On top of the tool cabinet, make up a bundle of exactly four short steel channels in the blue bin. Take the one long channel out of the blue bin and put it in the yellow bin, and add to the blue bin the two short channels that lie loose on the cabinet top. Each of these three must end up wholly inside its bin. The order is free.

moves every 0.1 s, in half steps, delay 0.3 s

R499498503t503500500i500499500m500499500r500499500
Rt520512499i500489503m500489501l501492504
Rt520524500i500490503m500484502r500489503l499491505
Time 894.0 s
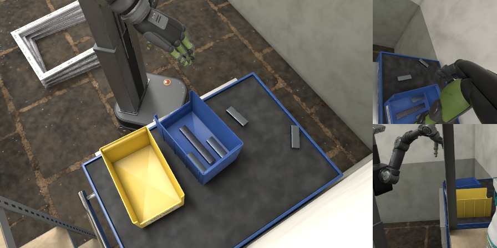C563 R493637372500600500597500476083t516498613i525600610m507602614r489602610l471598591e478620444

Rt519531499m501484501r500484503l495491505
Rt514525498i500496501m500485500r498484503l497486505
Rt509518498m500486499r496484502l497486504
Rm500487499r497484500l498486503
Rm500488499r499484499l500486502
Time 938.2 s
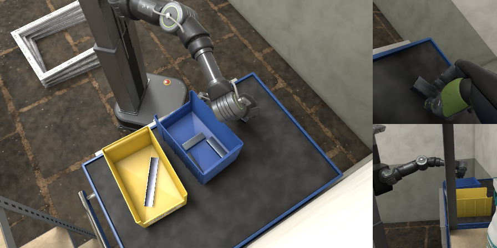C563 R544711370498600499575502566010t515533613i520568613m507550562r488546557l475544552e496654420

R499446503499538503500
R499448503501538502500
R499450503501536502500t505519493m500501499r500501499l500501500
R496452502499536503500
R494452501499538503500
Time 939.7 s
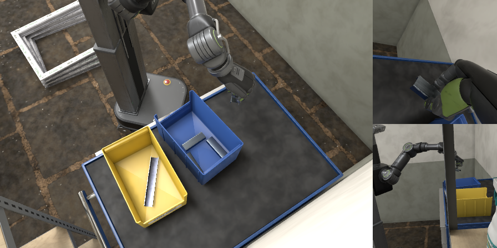C563 R536677368495600505595506469010t516533613i520568613m507551561r488547556l475545551e497634446

R459500490501538502500
R460498490499538503500
R459496490499538503500
R457498491499538503500
R457500491501538502500
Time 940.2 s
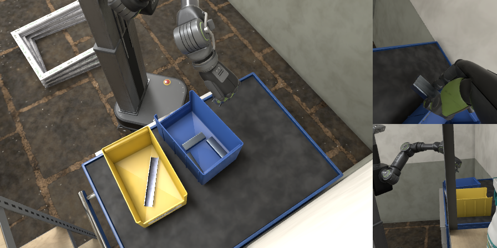C563 R525676365495600507578508438010t517533613i520568613m507551561r488548555l475545552e498635451

R458500489501536502500
R455502488499536503500
R454510491499538503500
R456520490501538502500
R461532491501538502500
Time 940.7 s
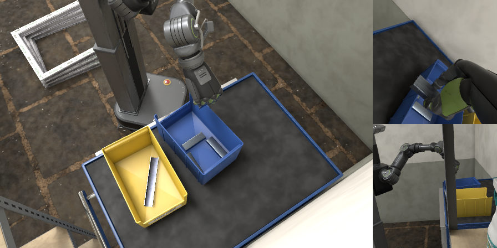C563 R514676361497600509553509415010t517533613i520568613m507551561r488548555l475545552e500638454

R468544492499538503500
R479552495499534503500
R488552499501522502500
R495546503501512502500
R497526504
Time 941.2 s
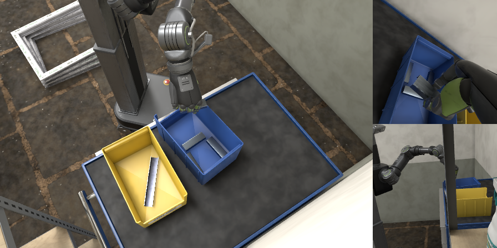C563 R504685358498600510520510403010t517533613i520568613m507551561r488548555l475545552e505645455

hold
hold
R499498503
R501502502
R501522502
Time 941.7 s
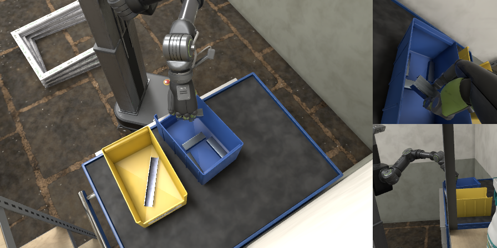C563 R503693358498599511512511401010t517533613i520568613m507551561r488548555l475545552e506648455

R500544504
R500558504e505512502
R503564505e504512500
R500560504
R500554504
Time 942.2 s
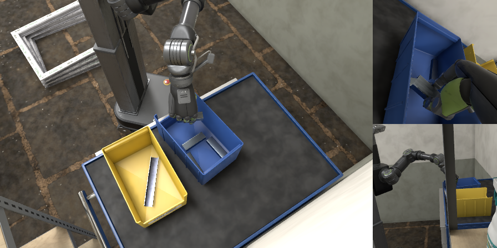C563 R504701359498599511512511401010t517533613i520568613m507551561r488548555l475545552e507650455

R499544503
R499536503
R499526503
R499520503
hold
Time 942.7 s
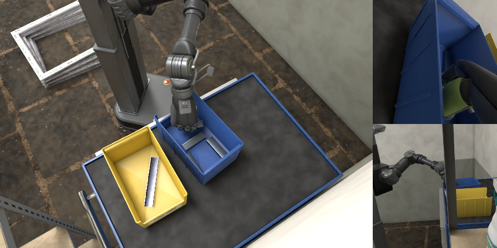C563 R504715359498599511512511401010t517533613i520568613m507551561r488548555l475545552e509653455

hold
R499498503
hold
Rt503515495i501486497
Rt501505498i500495499
Rt500499500i500501500
Rt500499500i500501500
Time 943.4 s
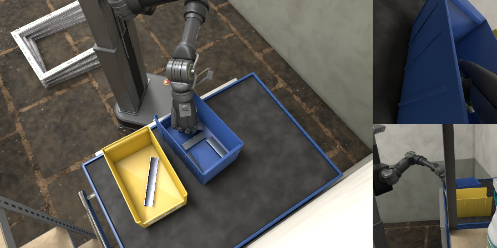C563 R504718359498599511512511401010t518533613i519568613m507551561r488548555l475545552e509654454

Rt500499500i500502500
Rt500498500i500502500
Rt500494500i500506500m500500502r500500501l500500501
Rt500490500i499509500m500500505r500500503l500499502
Rt499492500i498507500m500501506r500499504l500499504
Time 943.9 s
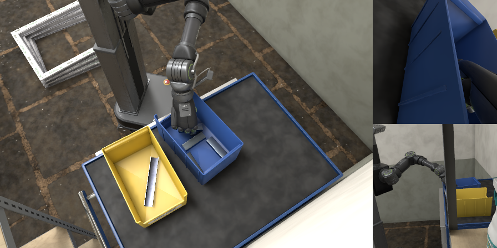C563 R504718359498599511512511401014t517530613i519571613m507551561r488548555l475545552e509654454

Rm500500505r500498506
Rm500500504r500499503
Rm500500502r500500503l500500501e509526504
Rm500500502r500500503l500500503e516554505
Re516566505
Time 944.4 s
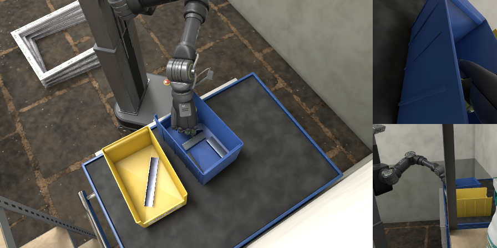C563 R504718359498599511512511401027t517521613i517579613m507550567r488546561l474543555e509654454

Re513568502
Rm500500501e509570500
Re505568497
Rm500500501e500568496
R498498501e496568488
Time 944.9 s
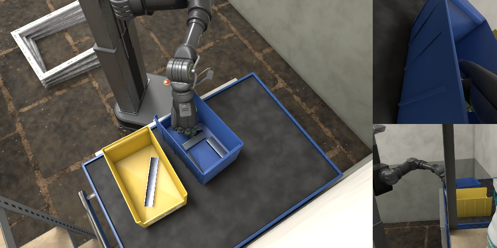C563 R504718359498599511512511401028t516521613i517579613m507550569r488546564l474543558e512670455

R498484501e496542488
R499466503e499510494
R499442503
R499424503
R499410503
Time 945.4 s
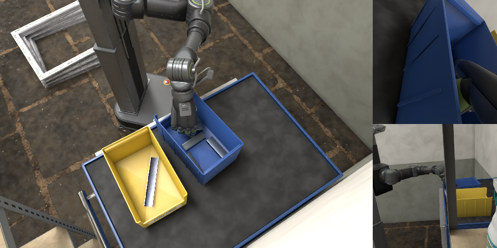C563 R504715359498599511512511401028t516521613i517579613m507550570r488546564l474543558e512683453

R499400503
R497398506
R493396513e496458484
R487404523
R481416533
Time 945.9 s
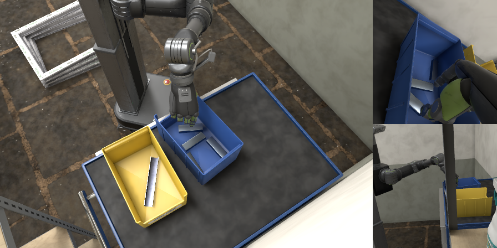C563 R504691359498599511512511401028t516521613i517579613m507550570r488546564l474543558e512671450

R477432542
R475450547
R475466547
R477478542
R486488528
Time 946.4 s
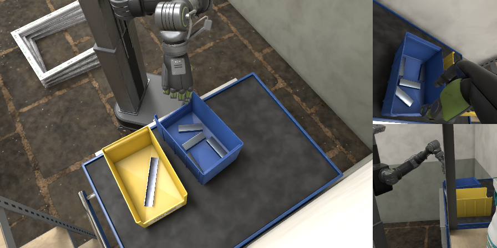C563 R499671368498599510512510401028t516521613i517579613m507550570r488546564l474543558e511663451

R493494513
hold
hold
hold
hold
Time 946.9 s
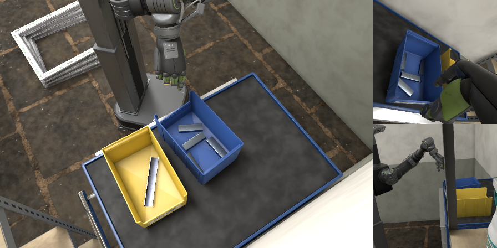C563 R496668374498599510512511401028t516521613i517579613m507550570r488546564l474543558e511662454

hold
hold
hold
hold
hold
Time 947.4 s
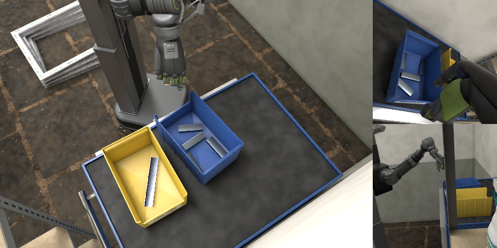C563 R496668374498599511512511401028t516521613i517579613m507550570r488546564l474543558e511662454

hold
hold
hold
hold
hold
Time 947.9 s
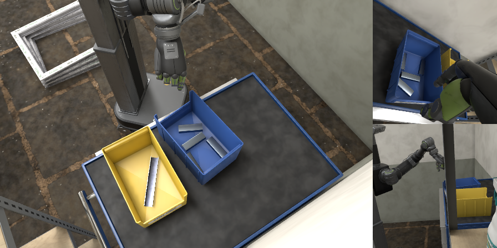C563 R496668373498599511512511401028t516521613i517579613m507550570r488546564l474543558e511662454

done
